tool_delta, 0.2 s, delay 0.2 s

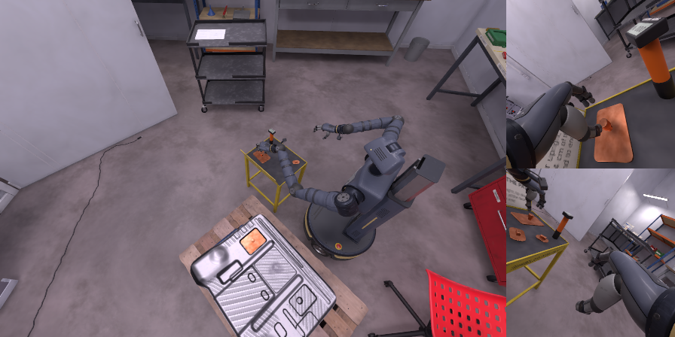R 498 1248 1136, -36 91 19, -78 -41 48, 78, tips 15 0 124, 23 93 126, 6 93 125, -10 40 66, -22 39 60. L 46 1302 1030, -28 94 20, 76 34 -55, 46, tips 15 -16 124, 24 -78 126, 6 -77 125, -10 -40 66, -21 -40 59. Base. Camera 1902, -1 84 55, 100 2 0

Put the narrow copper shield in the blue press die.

R500500500500500500501t500500500i500500500m500500500r500500500l500500500 L501502507501501501499t500500500m500499500r500500500l500500499 B500500500
